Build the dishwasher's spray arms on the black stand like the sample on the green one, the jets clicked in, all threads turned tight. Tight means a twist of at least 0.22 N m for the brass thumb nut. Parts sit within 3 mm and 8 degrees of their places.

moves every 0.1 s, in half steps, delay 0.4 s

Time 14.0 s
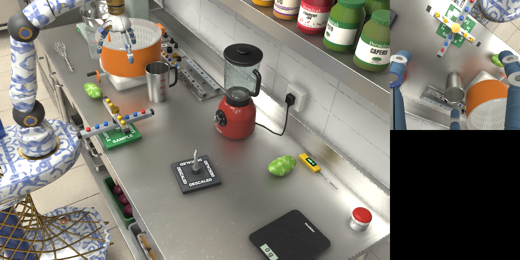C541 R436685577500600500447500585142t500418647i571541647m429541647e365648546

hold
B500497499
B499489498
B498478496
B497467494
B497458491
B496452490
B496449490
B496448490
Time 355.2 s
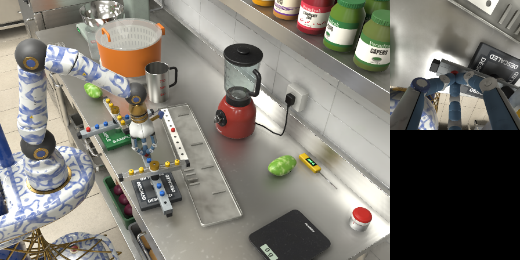C541 R460751511508600499521497402001t500492645i508504645m491505647e386648502

R534486574500500503500t500484501i513508501m487508500
R544514597500500503500i513507502m487508501
R547534606501500504500
R548542610
R549544609503498503500
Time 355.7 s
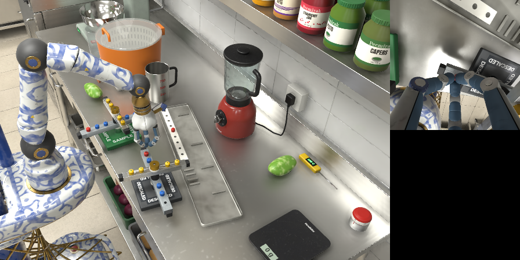C541 R462746518506600499521497402007t500488646i510506645m491505645e387648503

R544546600m499500500
R540546590503500503500
R534542574
R529538563
R519528545
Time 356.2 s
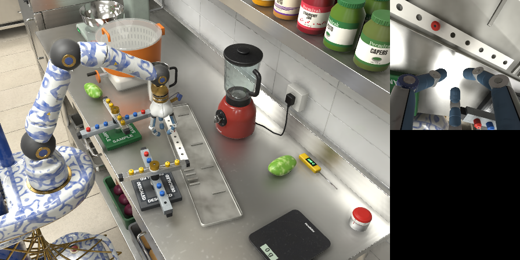C541 R475755545502600499522498402031t500476646i521512647m480512647e405656517

R514518531503500500500
R508508515
R504504504
hold
hold
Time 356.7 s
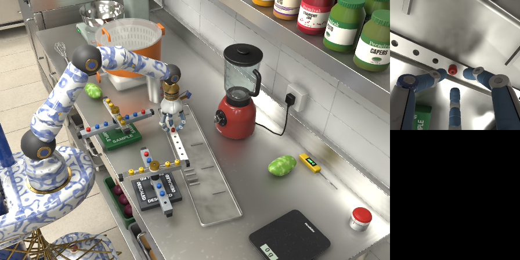C541 R483764561500600499522499402031t500476646i521512647m479512646e417667529

R499508499t500502500i497499500m502499500
R496518498499500499500t500505500i495498500m504498500
R497518500
R500512500t500505500i495497500m504498500
R501506499t500505500i495497500m504497500
Ri495497500m504497500
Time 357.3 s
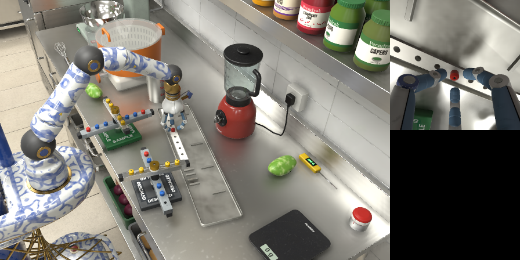C541 R484765562500600500521500402031t500477646i521511647m479512646e418668530

Rt500505500i495497499m504497500
Rt500505500i495497499m505498500
Rt500501499i497498498m503499499
Rt500505497i492495496m508496496
R500492500t500509495i487492492m512493492
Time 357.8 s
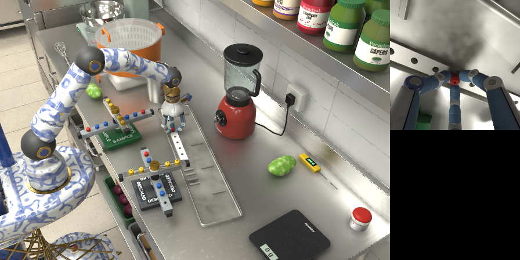C541 R484768562500600500521500402016t500484646i513508647m485508647e419669531

R499482499t500511494i485492491m514492491
R498466489t500510495m513493492
R500456473500504500500i486493492
R500452443500508500500
R500452416500512500500
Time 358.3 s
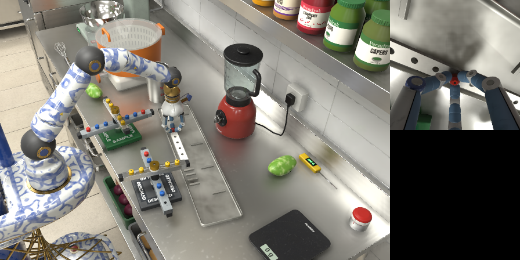C541 R484768562500600500521500402012t500486646i512507647m487507647e419669531

R499450394500514500500
R498446384499516501500
R498444381499518501500
R498444378499518501500
R500444377499516501500
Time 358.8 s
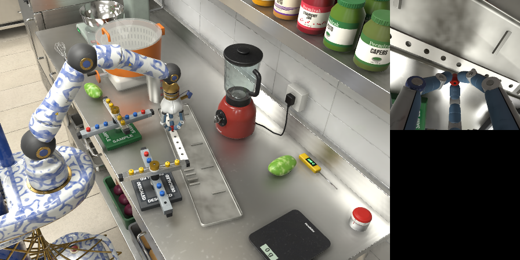C541 R483757552501600500516500401011t500486646i511507646m487507646e414663524

R498444378499516501500
R500446380499518501500
R500446380499518501500
R498454378499516501500
R500466377500516500500
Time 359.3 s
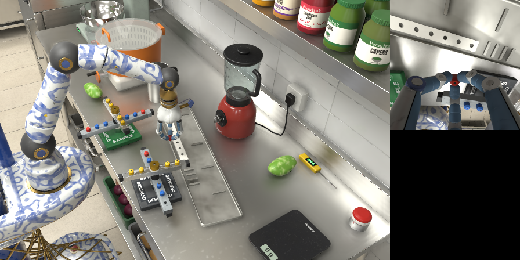C541 R482743521501600500502500400011t500486646i511507646m487507646e406655511

R500500377500518500500
R498536381499518501500
R497558395499514501500
R499562409497512500500
R500558425497510500500
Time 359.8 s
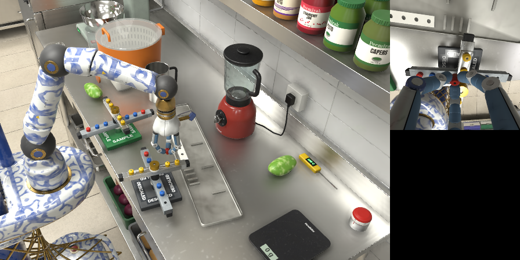C541 R481731489500600500486500401011t500486646i511507646m487507646e402652502

R499550439499510499500
R498538453
R499526469500504500500
R499512484
hold
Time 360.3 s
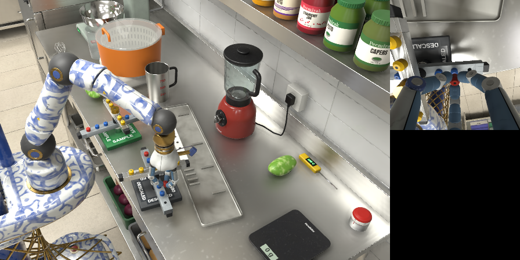C541 R480743463500600500474500404011t500486646i511507646m487507646e411656496

R500498500499500499500m512492493
hold
hold
hold
R500504500t500508496i489494494m511494494
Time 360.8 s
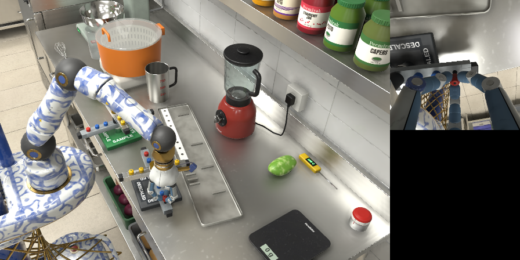C541 R479749456500600500470500405011t500486646i511507646m487507646e414658494

R501508501t500506497i491495495m509495495
R501510501
R500508500
R500508500
R500508500
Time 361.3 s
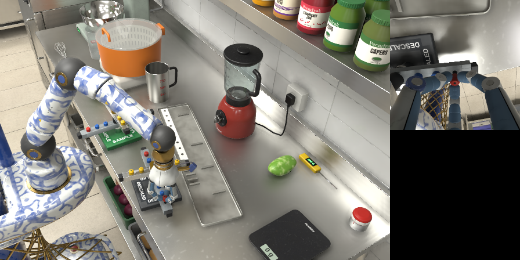C541 R480750456500600500470500405011t500486646i511507646m487507646e414658494

R500510500
R500508500
R500504500
hold
hold
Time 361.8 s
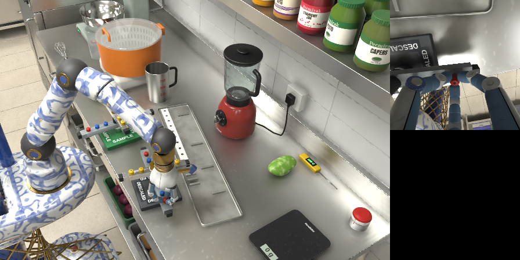C541 R480752456500600500470500405012t500486646i511507646m487507646e415658494

Rt500504499i495498498m504497498
Rt500501500i499500500m501500500
Rt500499500i501500500m499500500
Rt500498500i501501500m499501500
Rt500497499i502501499m498501499
Rt500497499i502501499m498501499
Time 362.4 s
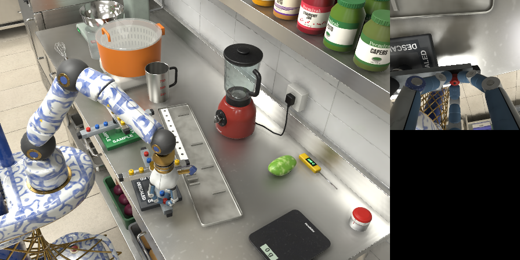C541 R480753456500600500470500405012t500486646i512507647m487507646e415659494

Ri502501500m498501500
R500500500t500498500i503502500
R500496500t500499501m499501501
R500486500t500499501
R500482500
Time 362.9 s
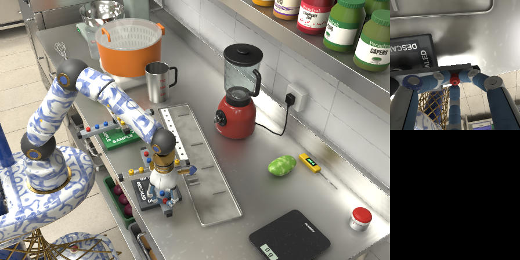C541 R480753456500600500470500405018t500482646i514508646m484508646e415659494

hold
R500496500i501500500
hold
hold
Rt500505500i496498500m505498500
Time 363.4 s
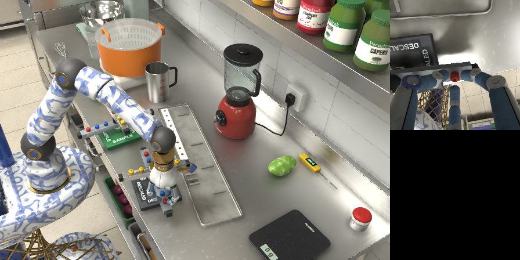C541 R480751456500600500470500405023t500480647i517510646m483509647e415658494

R499502499
Rt500505500m505497500
Rt500505500i496498500m505497500
R499502501t500505500i496498500m505497500
R499508501t500505500i496498500m505497500
R500510500i496498500m505497500
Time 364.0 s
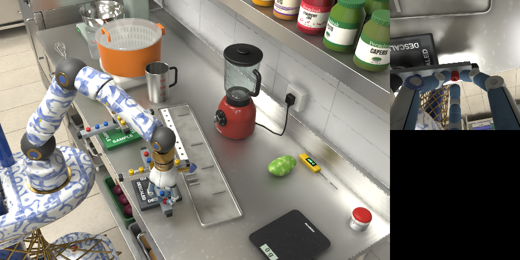C541 R480751456500600500470500405016t500484647i514508646m487508647e414658494

R500514500t500501500i499500500m502498499
R501518499t500506497i493496496m508495495
R501522499
R501526499
R500528500
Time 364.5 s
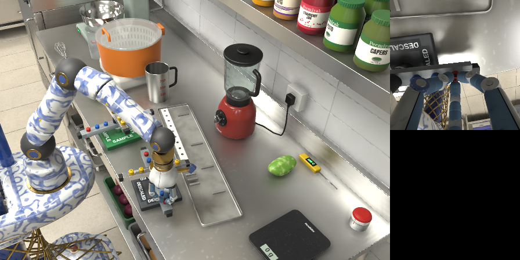C541 R479751456500600500470500405006t500489647i511506647m491506648e415658494

R501502499500500500500
hold
hold
Ri496497498m509495496
R501504499m508495496
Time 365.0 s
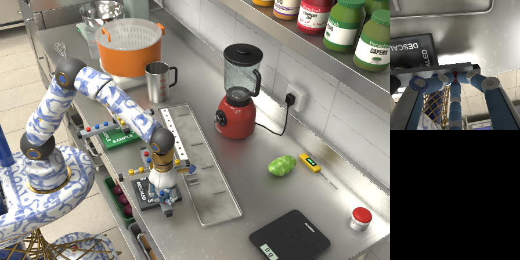C541 R479752456501600500470500405006t500490646i511506646m491506646e415658494

hold
Rm507496496
R500492497500496503500t500502499i498499499m503498498
R500474497500488503500t500499500i500501500m499500500
R497466494500474500500i501501500
R495472494500458500500t500493501i506504501m493504501
R495484491500444500500t500489500i511506501m489506501
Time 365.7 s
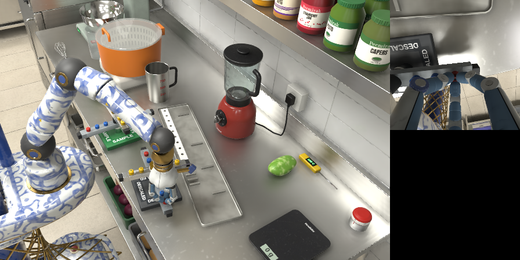C541 R479752456501600500470500404005t500489647i510505646m491505647e414658494

R496492490501438501500t500485500i515508501m486508500
R495498488501434501500t500483500i517509501m484509500
R495502488501434501500t500482500i517510500m483510500
R496510490500436500500t500482500i517510500m483510500
R495518491500442500500i510506500
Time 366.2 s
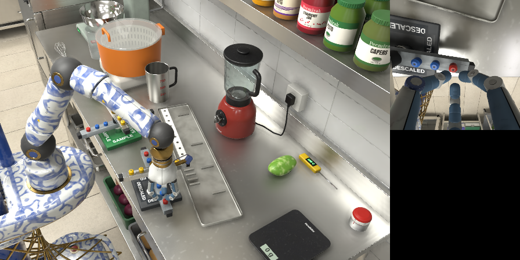C541 R479746454500600499504499400019t500482647i515509646m485508647e412657492

R495522491500450500500
R496520493500458500500
R497516494500468500500
R499512496500476500500
R500506497500486500500
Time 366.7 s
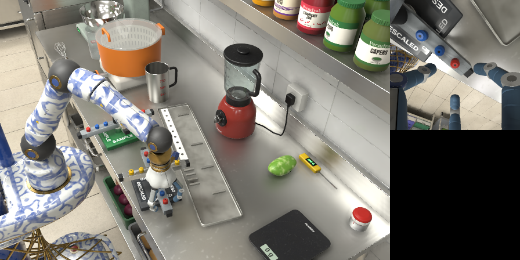C541 R477748452500600500557500418069t500457647i537521647m464521647e411657489

R500502500
hold
hold
R501516501
R503532500
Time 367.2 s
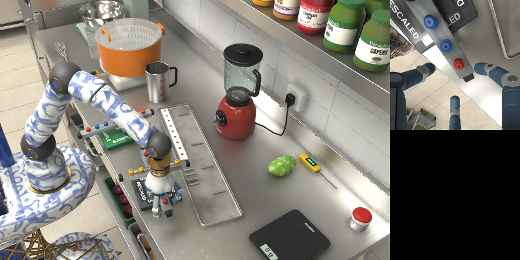C541 R477751451500600500574500433071t500456647i537521647m462522647e412657487

R503534500
R500526500
R497514500
R496506498
R493500498
R492498497
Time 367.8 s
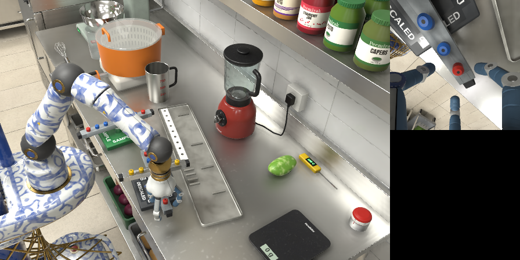C541 R477756451500600500574500433071t500456647i537521647m462522647e414659487

R492498497
R492500497
hold
hold
R500500500501500501500
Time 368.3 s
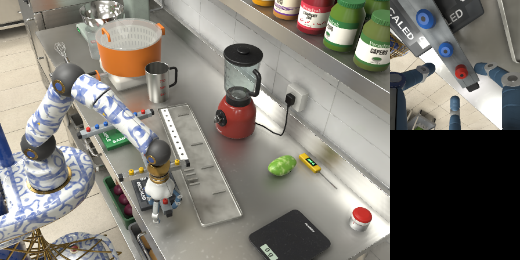C541 R476758450500600500574500433071t500456647i538522647m462522647e414658487

Ri498499499
hold
Ri497499499
R497500500
R496498498
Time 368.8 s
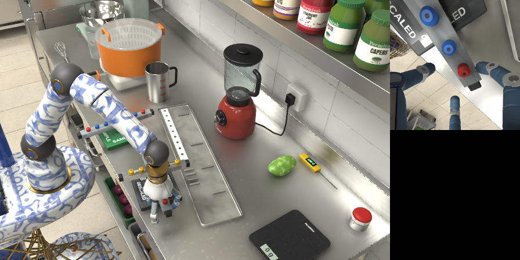C541 R475758450500600500574500433073t500456647i540523647m462522647e413658486

Ri497498500
R496498498
hold
Ri496497500
Ri495497500
hold
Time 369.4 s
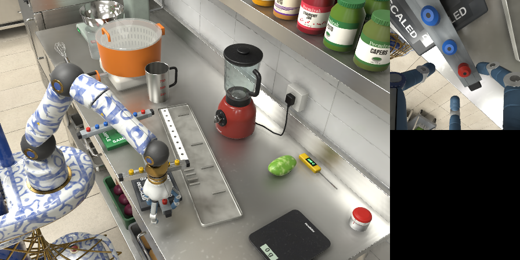C541 R475758450500600500574500433073t500456647i540523646m462522647e413658486

Ri494496499
R499500499
R496500498i494496499
hold
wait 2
R508498503
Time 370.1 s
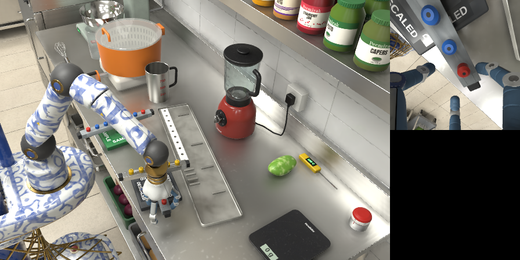C541 R474758450500600500574500433072t500456647i539522647m462522647e413658486

R517498507
R517500507i495497499
Ri499499500
Ri503502500
hold
R500496500i503502501
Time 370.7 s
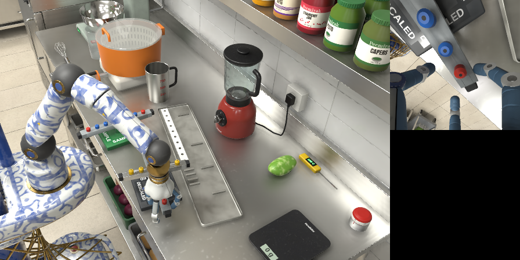C541 R476758450500600500574500433069t500456647i535520646m462522647e414659486

R500476500
R500454503499498499500
R506436519499492499500
R512430540500486500500
R522430566501476501500
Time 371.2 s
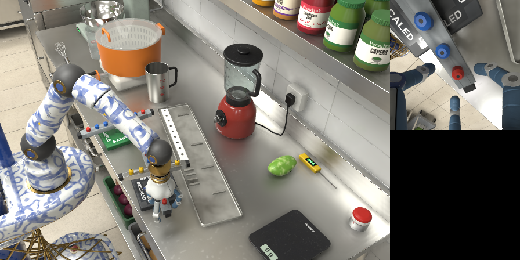C541 R477757451500600500574501433071t500456647i537521646m462522647e414659487

R528434588501470501500
R530440599500466500500
R530450602500464500500
R530478597500464500500
R529510589501468501500
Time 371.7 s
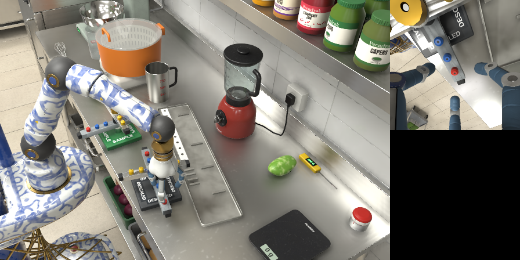C541 R480741461500600500582500443071t500456647i538522647m462522647e409655490

R525528579501472501500
R520530565501476499500
R513522547501484499500
R510516532501490499500
R506508516500494500500
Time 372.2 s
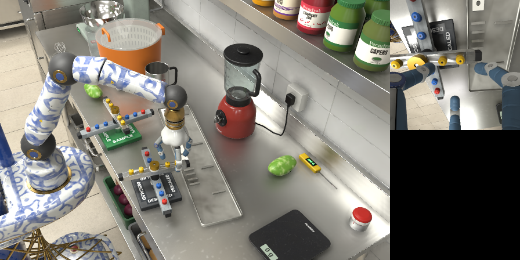C541 R488735485500600500595500470071t500456647i538522647m462522647e410655496

hold
hold
hold
R497518500
R497534500
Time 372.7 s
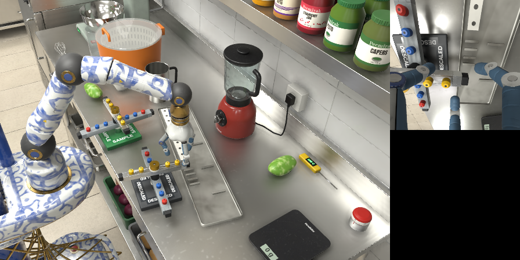C541 R492739494500600500598500482071t500456647i538522647m462522647e413657499

R500536500501500499500
R499526501
R496514504
R497504508
R497500511
R497500511
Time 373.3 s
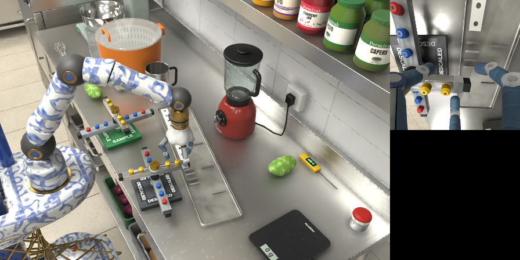C541 R491744494500600500598500482071t500456647i538522647m462522647e414658499

R497500511
R495498510
R497498508
Rm504498500
Rm505497500
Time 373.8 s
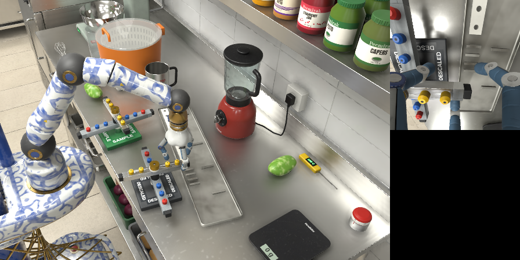C541 R490746496501600500598499482072t500456647i538522647m461523647e414658500

R499500501m506496500
hold
Rm506495500
R498500504m507495499
R497500505
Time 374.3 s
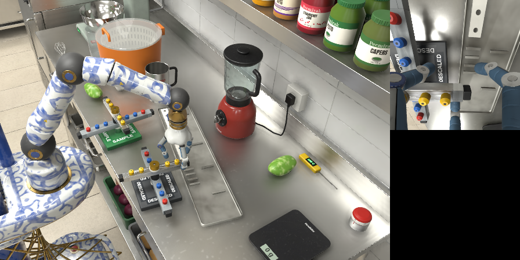C541 R490746498501600500598499481074t500456647i538522647m459524647e413657500

R497500505m507495499
Rm507494499
hold
Rm508494499
hold
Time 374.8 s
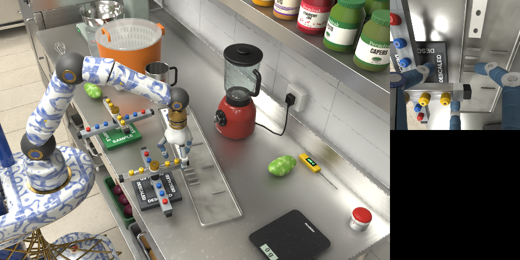C541 R490746498501600500598499481073t500456647i538522647m460524647e413657500

R499500501m508493498
R502500493
R504500483
R504498486
R502498493
Rm501498500
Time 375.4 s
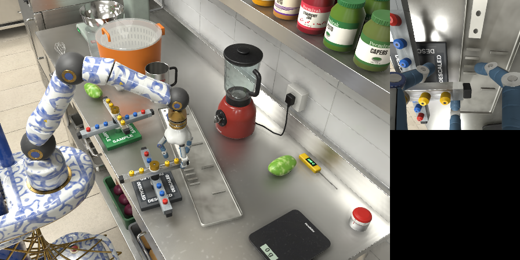C541 R490746498501600500598499482071t500456647i538522647m462522647e413657500

Rm500499500
R500496500t500503500i497498500m501500501
R500480500t500509500i492496500m500501501
R496462498t500510500i495497500m499502501
R484442491t500505500i495497500
R466434480500502500500i498499499m502499500
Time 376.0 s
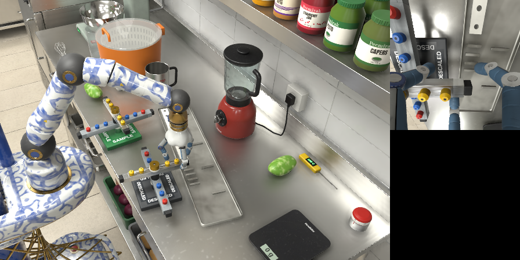C541 R490746496501600500598500482067t500456647i538522647m466518646e414658500

R443450463499504501500t500508498i487493496m514492497
R426476453500504503500t500502500i497498500m502499500
R430496458t500501500m501500500
R445506466500502500500m498501501
R462508475
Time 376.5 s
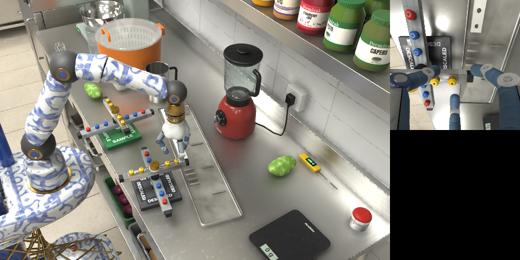C541 R487735494501600500598499481058t500465647i531518647m466520647e408655499

R474506483499502501500i501501500
R486504491
hold
R500500500
hold
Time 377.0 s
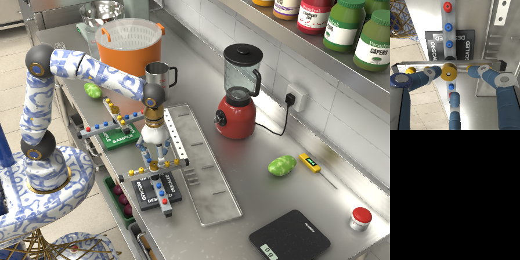C541 R471734485501600500598499479050t500467646i528516647m471517646e394649497

R501500499500498500500t500497500i503501500m498502500
R510500481500490500500t500491500i508504500m493504500
R519500459501480501500t500490500i509505500m491505500
R534510432501466501500t500492500
R543524413500456500500
R545544409500452500500
